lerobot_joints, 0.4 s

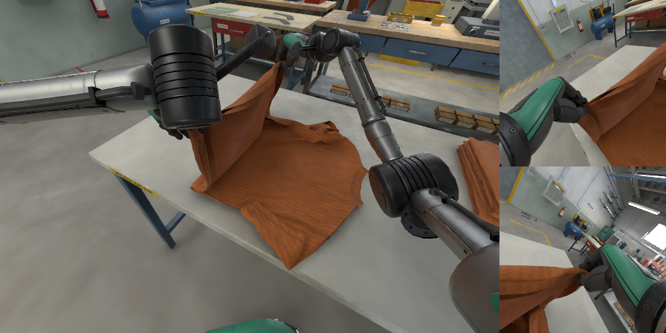R joints 69 23 -17 65 45 -50 -12, 791 -250 201, 51 16 -84, 81 23 53, 0, tips 16 39 124, 22 52 126, 3 48 125, -13 47 121, -27 49 109. L joints 105 27 -82 122 45 -109 120, 493 7 205, 34 -17 -93, -83 -52 -21, 0, tips 14 -43 124, 22 -51 126, 3 -48 126, -12 -47 121, -28 -49 110. Torso joints 186. Base. Head -11 36. Camera 168 -20 431, 66 -16 -73, -19 -98 4
{"right_j1.pos": 69.2, "right_j2.pos": 23.5, "right_j3.pos": -17.4, "right_j4.pos": 65.0, "right_j5.pos": 44.6, "right_j6.pos": -49.9, "right_j7.pos": -11.9, "right_grip.pos": 0, "right_thumb_x.pos": 15.8, "right_thumb_y.pos": 39.4, "right_thumb_z.pos": 124.0, "right_index_x.pos": 21.8, "right_index_y.pos": 52.2, "right_index_z.pos": 126.2, "right_middle_x.pos": 3.2, "right_middle_y.pos": 48.0, "right_middle_z.pos": 125.3, "right_ring_x.pos": -12.7, "right_ring_y.pos": 46.8, "right_ring_z.pos": 121.2, "right_little_x.pos": -27.3, "right_little_y.pos": 49.1, "right_little_z.pos": 109.2, "left_j1.pos": 104.6, "left_j2.pos": 26.8, "left_j3.pos": -82.2, "left_j4.pos": 122.1, "left_j5.pos": 45.3, "left_j6.pos": -108.8, "left_j7.pos": 120.3, "left_grip.pos": 0, "left_thumb_x.pos": 14.4, "left_thumb_y.pos": -42.9, "left_thumb_z.pos": 123.9, "left_index_x.pos": 22.2, "left_index_y.pos": -51.2, "left_index_z.pos": 126.0, "left_middle_x.pos": 3.1, "left_middle_y.pos": -48.0, "left_middle_z.pos": 126.0, "left_ring_x.pos": -12.4, "left_ring_y.pos": -47.2, "left_ring_z.pos": 121.3, "left_little_x.pos": -27.9, "left_little_y.pos": -48.5, "left_little_z.pos": 109.5, "t1.pos": 186.4, "forward.pos": 0.0, "left.pos": 0.0, "turn_left.pos": 0.0, "pan.pos": -11.4, "tilt.pos": 36.1}

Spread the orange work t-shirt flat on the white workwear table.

{"right_j1.pos": 69.3, "right_j2.pos": 23.4, "right_j3.pos": -17.5, "right_j4.pos": 64.9, "right_j5.pos": 44.6, "right_j6.pos": -49.9, "right_j7.pos": -12.0, "right_grip.pos": 0, "right_thumb_x.pos": 21.8, "right_thumb_y.pos": 81.8, "right_thumb_z.pos": 97.1, "right_index_x.pos": 17.9, "right_index_y.pos": 23.6, "right_index_z.pos": 111.1, "right_middle_x.pos": 5.6, "right_middle_y.pos": 35.1, "right_middle_z.pos": 117.6, "right_ring_x.pos": -12.7, "right_ring_y.pos": 47.2, "right_ring_z.pos": 121.6, "right_little_x.pos": -27.3, "right_little_y.pos": 49.9, "right_little_z.pos": 109.2, "left_j1.pos": 104.6, "left_j2.pos": 26.9, "left_j3.pos": -82.1, "left_j4.pos": 122.0, "left_j5.pos": 45.3, "left_j6.pos": -108.8, "left_j7.pos": 120.2, "left_grip.pos": 0, "left_thumb_x.pos": 21.4, "left_thumb_y.pos": -85.4, "left_thumb_z.pos": 96.3, "left_index_x.pos": 17.7, "left_index_y.pos": -24.0, "left_index_z.pos": 111.7, "left_middle_x.pos": 5.7, "left_middle_y.pos": -33.6, "left_middle_z.pos": 117.3, "left_ring_x.pos": -12.4, "left_ring_y.pos": -47.2, "left_ring_z.pos": 121.3, "left_little_x.pos": -27.8, "left_little_y.pos": -48.5, "left_little_z.pos": 109.5, "t1.pos": 186.3, "forward.pos": 41.5, "left.pos": 45.2, "turn_left.pos": 0.0, "pan.pos": -11.4, "tilt.pos": 36.1}
